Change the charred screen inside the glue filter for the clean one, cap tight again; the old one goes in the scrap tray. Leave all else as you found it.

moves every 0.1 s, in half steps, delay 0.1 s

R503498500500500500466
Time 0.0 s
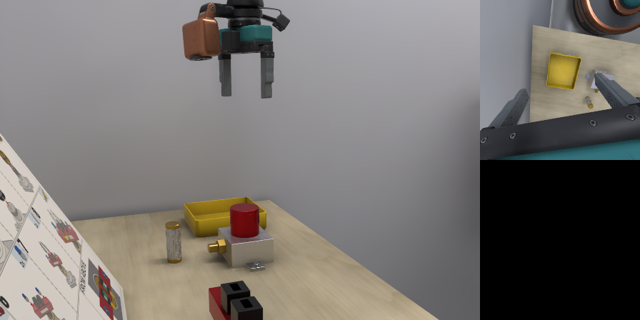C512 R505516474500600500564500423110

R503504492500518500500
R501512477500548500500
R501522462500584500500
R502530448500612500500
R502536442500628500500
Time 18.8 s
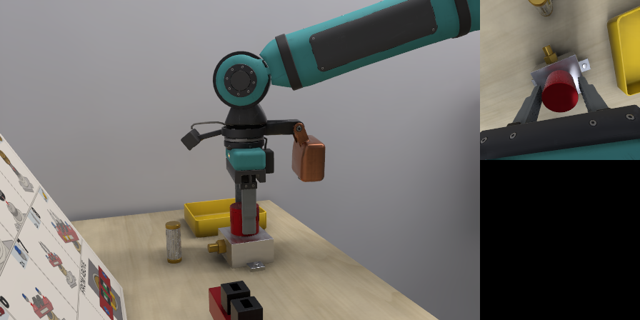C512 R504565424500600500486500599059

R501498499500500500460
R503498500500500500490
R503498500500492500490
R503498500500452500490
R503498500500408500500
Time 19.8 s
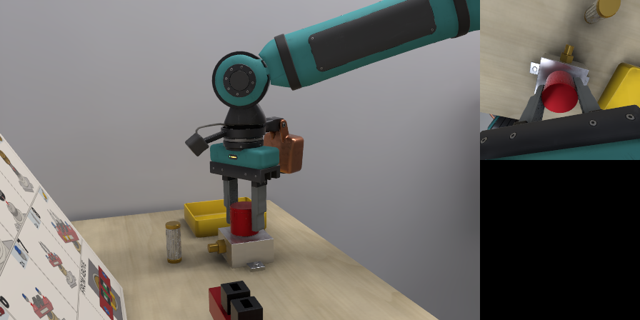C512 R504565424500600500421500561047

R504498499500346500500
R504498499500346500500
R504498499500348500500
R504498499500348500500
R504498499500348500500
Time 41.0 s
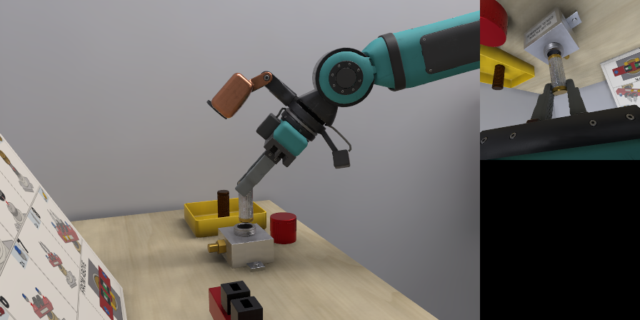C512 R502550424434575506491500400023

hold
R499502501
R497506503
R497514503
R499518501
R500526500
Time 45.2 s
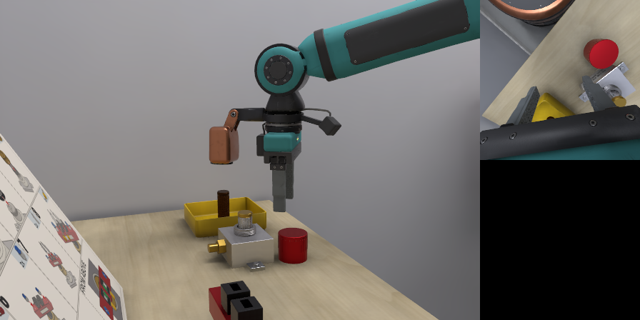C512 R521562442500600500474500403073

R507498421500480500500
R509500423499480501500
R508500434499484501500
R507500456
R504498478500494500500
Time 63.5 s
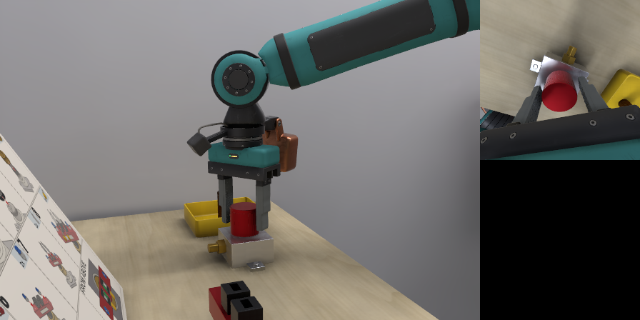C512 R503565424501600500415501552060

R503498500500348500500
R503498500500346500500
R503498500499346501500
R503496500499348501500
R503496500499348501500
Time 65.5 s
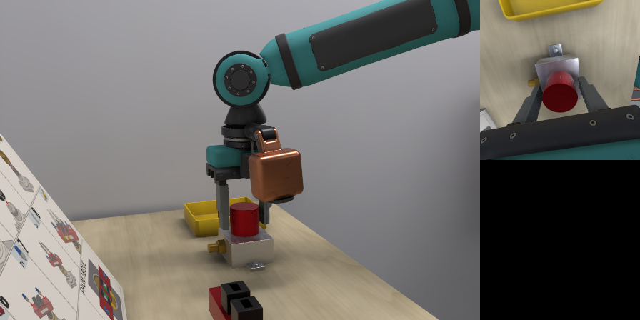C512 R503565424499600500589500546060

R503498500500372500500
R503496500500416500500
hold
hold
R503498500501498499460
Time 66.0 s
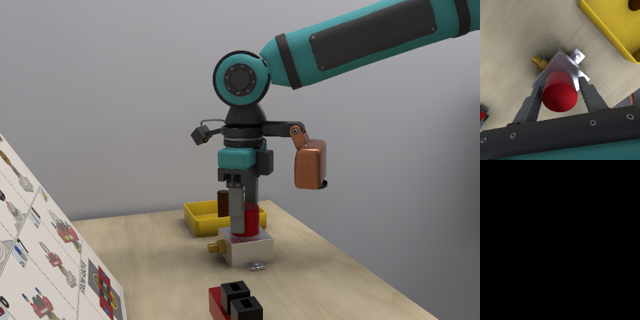C512 R503565424500600499531501595060

R503498500501500499460
R503498500500500500460
R503498500500500500490
R503498500500526500490
R503498500500570500490
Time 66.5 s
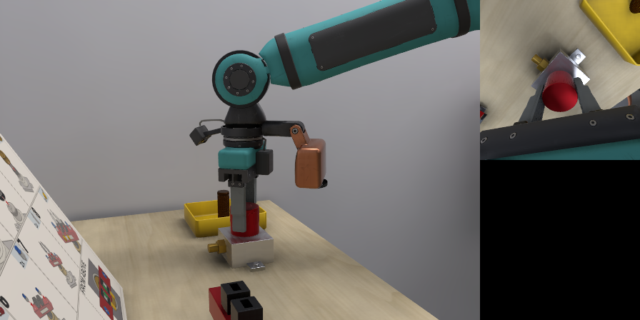C512 R503565424500600500530500595047

R503498500500612500500
R503498500500640500500
R503498500500648500500
R503498500500652500500
R503498500500652500500
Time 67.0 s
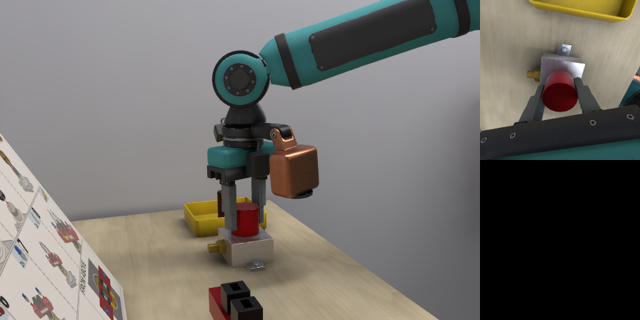C512 R503565424500600500583500555047

R503498500500652500500
R503498500500652500500
R503498500500654500500
R503498500500654500500
R503498500500654500500
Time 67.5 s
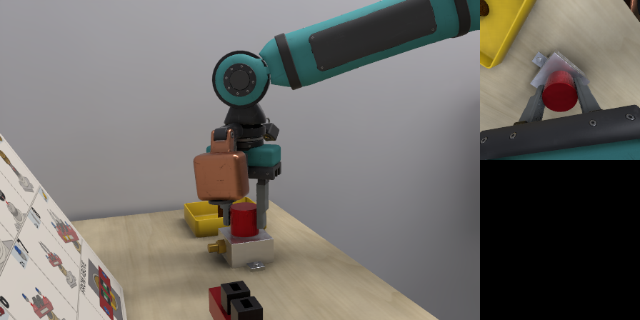C512 R503565424500600500590500456047

R503498500500652500500
R503498500500652500500
R503498500500652500500
R503498500500652500500
R503496500500652500500
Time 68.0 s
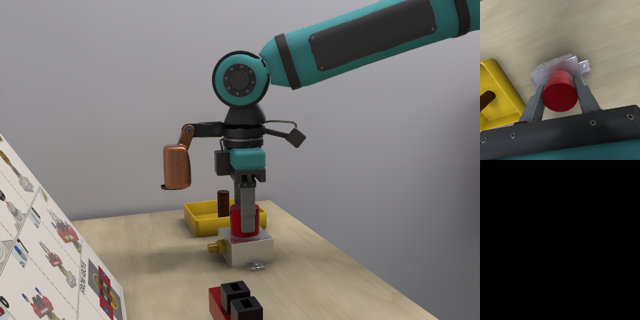C512 R503565424500600500508500400047

R503496500500654500500
R503496500500654500500
R503496500500654500500
R503496500500652500500
R503496500500652500500
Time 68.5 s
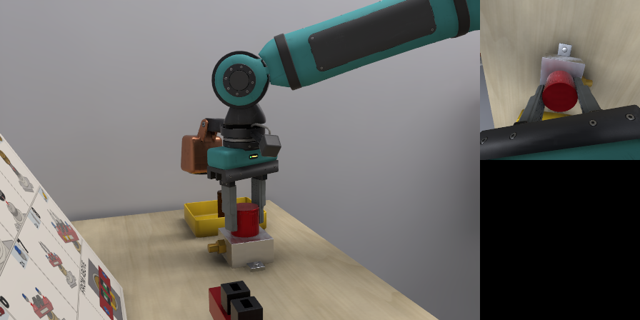C512 R503565424500600500417500444047

R503496500500652500500
R503496500500652500500
R503496500500654500500
R503496500500654500500
R503496500500654500500
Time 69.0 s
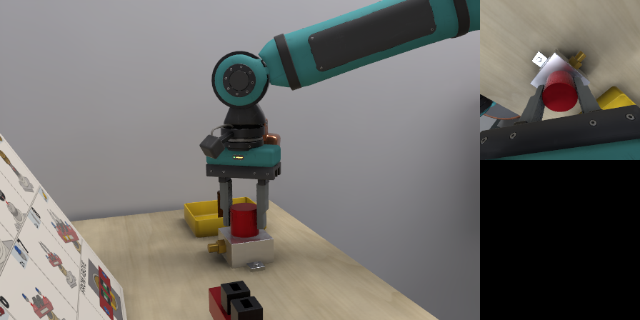C512 R503565424500600500409500542047

R503496500500652500500
R503496500500628500500
R503496500500584500500
hold
hold
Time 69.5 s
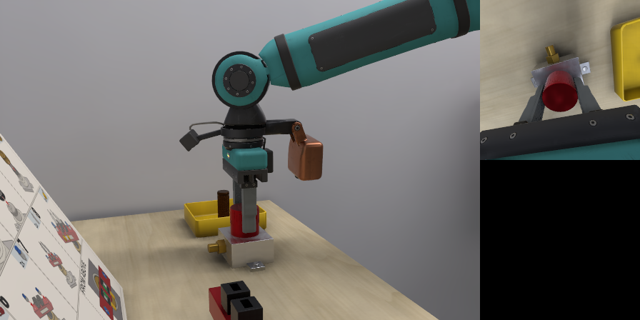C512 R503565424500600500481500598047

hold
hold
R503496500500500500512
hold
hold
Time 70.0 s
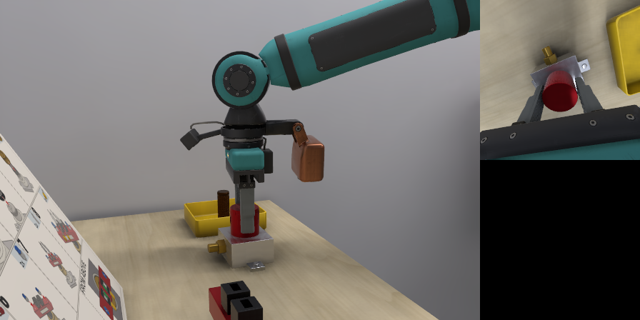C512 R503565424500600500487500599059

hold
R501498499500494500500
R503498500500460500500
R503498500500422500500
R501498501500390500500
R503496500500376500500
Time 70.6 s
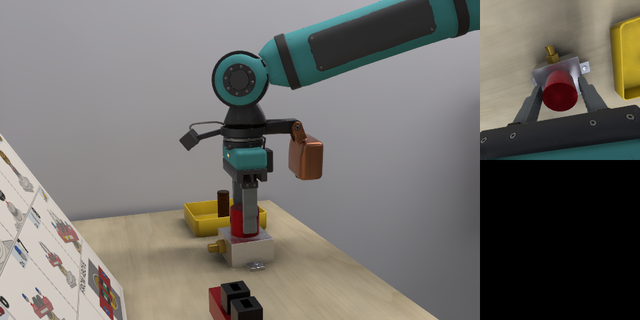C512 R503565424500600500471500596059

R501496499500370500500
R503496500500370500500
R503498500500370503500
R503498500500370503500
R503498500500370503500
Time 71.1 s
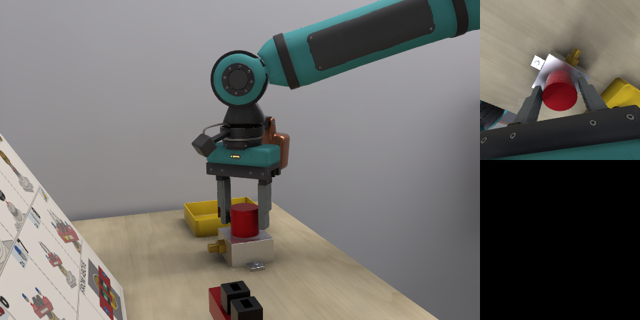C512 R503565424501600500408501540059

R503498500500376500500
R501498499500410500500
R501498499500448500500
hold
R503496500500494500460
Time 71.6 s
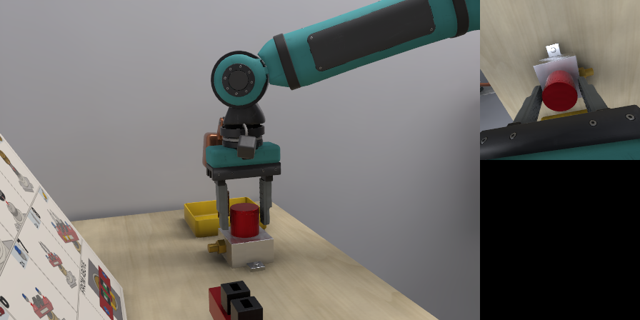C512 R503565424501600500405501468059

R503496500500500500460
R503498500500500500460
R503498500500500500490
R503498500500506500490
R503498500500540500490
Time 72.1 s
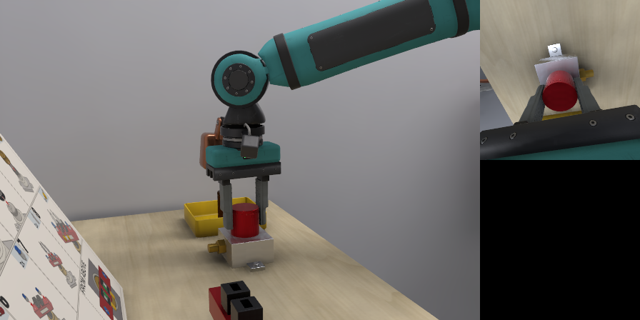C512 R503565424501600500406501466046

R503498500500578500500
R503498500500612500500
R503498500500624500500
R503498500500630500500
R503498500500630500500
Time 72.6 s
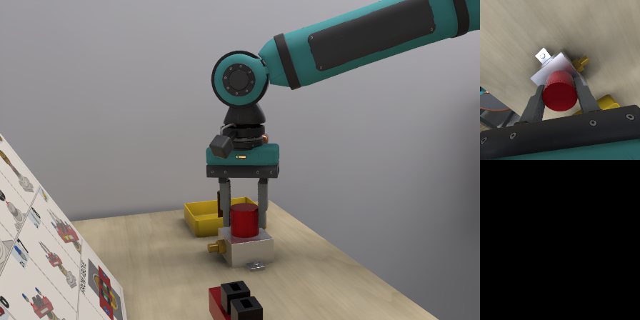C512 R503565424500600500403500523046

R503498500500630500500
R503498500500630500500
R503498500500630500500
R503498500500624500500
R503496500500592500500
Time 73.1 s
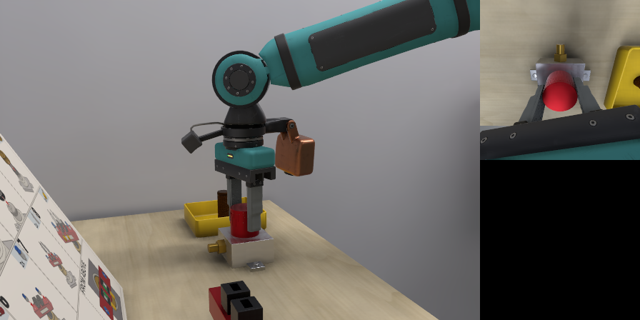C512 R503565424500600500455500589047

R503496500500556500500
R500498500500524500500
hold
hold
hold
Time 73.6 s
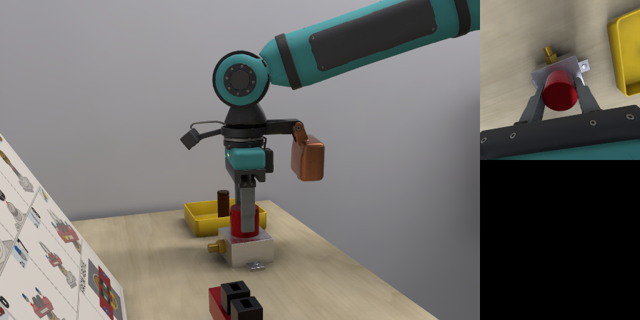C512 R503565424500600500484500599046

R501498501500504500518
hold
hold
hold
R503480497500502500540
R503450497500502500540
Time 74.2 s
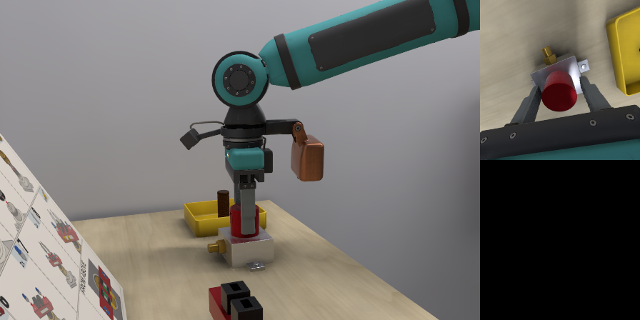C512 R503565424500600500486500599064

R511416498500500500525
R530390497
R546384497
R555396496
R547424496
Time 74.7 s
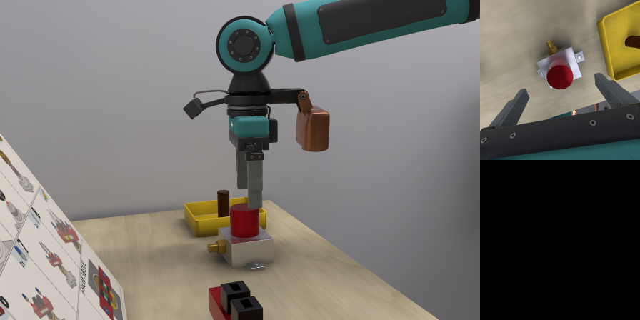C512 R506550424500600500486500599110

hold
R514480498
R506494500
hold
hold
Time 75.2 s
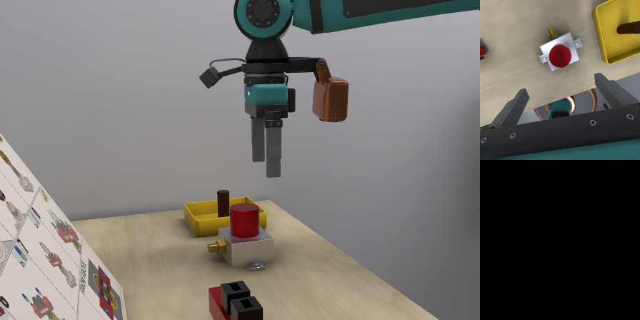C512 R512541423500600500486500599110

hold
hold
hold
hold
hold
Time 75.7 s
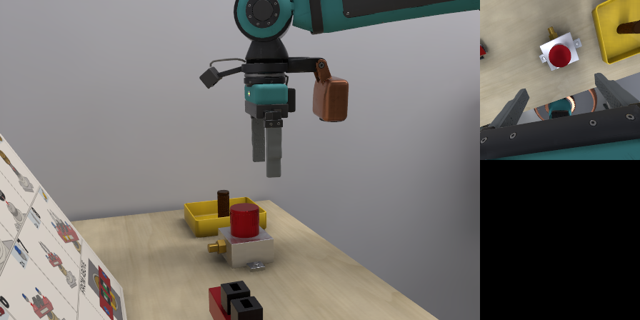C512 R512541424500600500486500599110

hold
hold
hold
hold
hold
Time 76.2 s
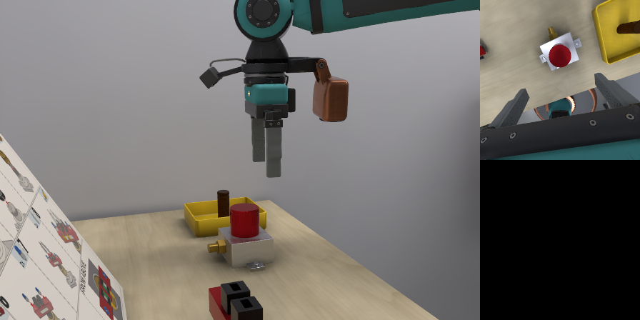C512 R512541424500600500486500599110

done
